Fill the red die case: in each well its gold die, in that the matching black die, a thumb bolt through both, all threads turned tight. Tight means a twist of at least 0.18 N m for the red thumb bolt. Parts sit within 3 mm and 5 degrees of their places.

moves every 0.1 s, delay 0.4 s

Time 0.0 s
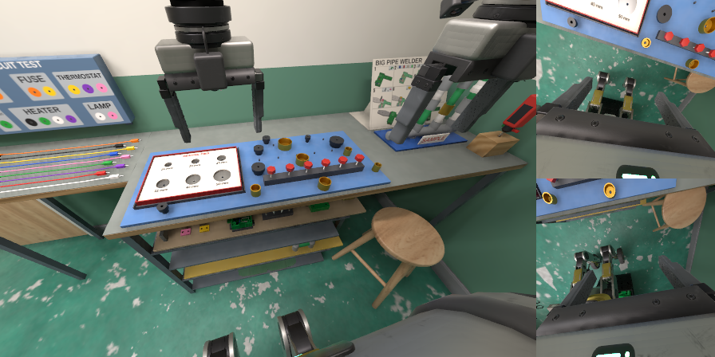C545 R561536310500600500597500526110e618499269 L481541319500600500597500526110e421498281 E485545

hold
B501500504
B503500513
B506500526
R499500501 B509500538
L499500500 B511501549
L499500500 B513501559
R499500500 B515501567
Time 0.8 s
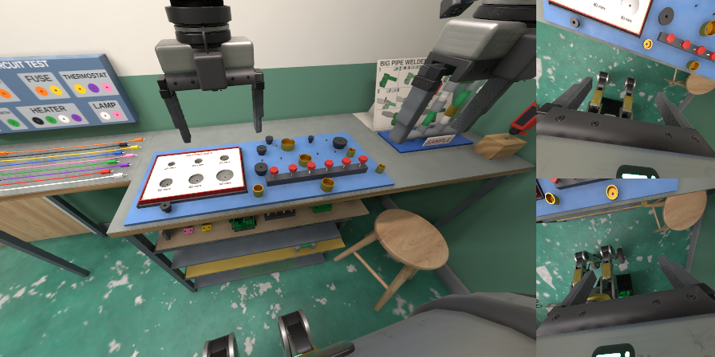C546 R556537313500600500596500528110e613501273 L475542320500600500596500528110e416499281 E485545

L499500500 B516501572
B517501574
L499500500 B517501575
B516501573
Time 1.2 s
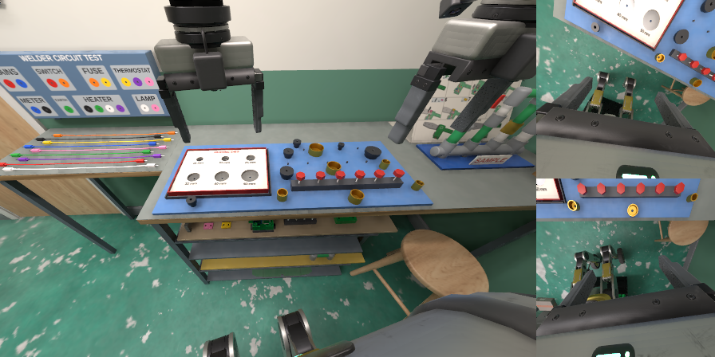C545 R556538316500600500595500532110e615501279 L475543320500600500595500532110e417500278 E485545

B515501569
B514501563
B512501555
B510501545
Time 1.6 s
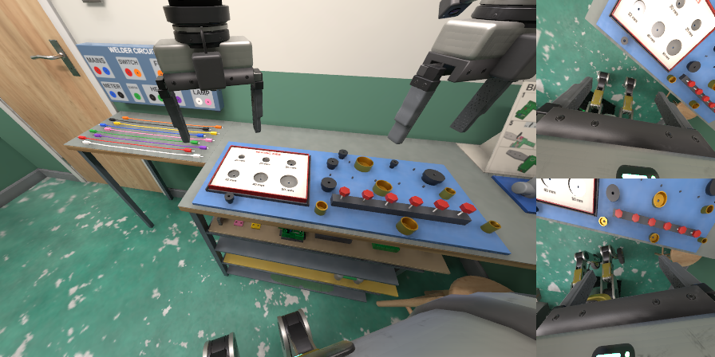C546 R558538311500600500596500529110e617501267 L477543317500600500596500529110e420500279 E485545

L501500499 B507500533
B505500521
R501500499 L502500500
R501500499
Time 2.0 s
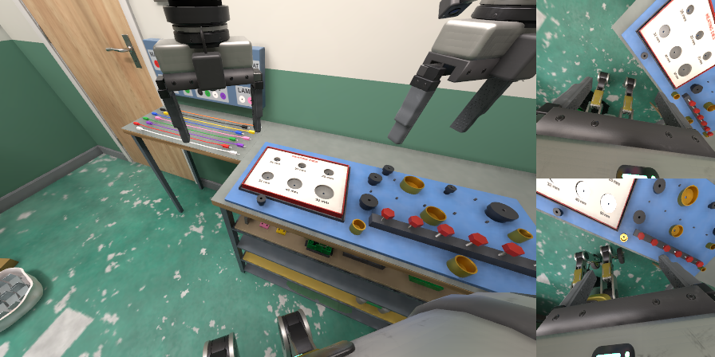C546 R559538315500600500595500530110e617501276 L478543320500600500595500530110e419500279 E485545

hold
hold
hold
E498500
